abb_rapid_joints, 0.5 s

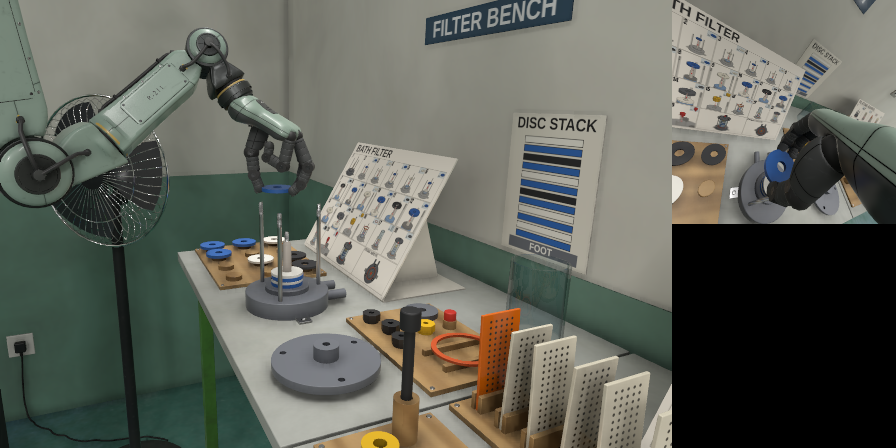R joints -48 1 128 -26 -101 36, 426 268 205, -1 1 -100, 100 0 -1, 48, tips 20 22 148, 31 89 150, 8 89 150, -13 51 67. Torso joints 769. Base. Camera 657 -651 353, -13 97 -23, 99 13 1
MoveAbsJ [-47.7,1.1,128.1,-26.5,-101.3,36.2], vmax, fine, tool0;
g_MoveTo 48.0;
Set_thumb [19.5,21.9,148.4];
Set_index [30.6,88.9,149.8];
Set_middle [7.6,89.2,149.5];
Set_ring [-13.4,51.2,67.4];
Set_torso [769.2];
Set_base [0.0,0.0,0.0];

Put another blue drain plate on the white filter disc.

MoveAbsJ [-37.6,-3.5,126.4,-21.6,-92.3,31.0], vmax, fine, tool0;
g_MoveTo 33.4;
Set_thumb [20.3,34.2,146.6];
Set_index [29.8,82.2,148.8];
Set_middle [7.6,82.6,147.8];
Set_ring [-13.3,50.6,67.8];
Set_base [0.2,0.0,0.0];
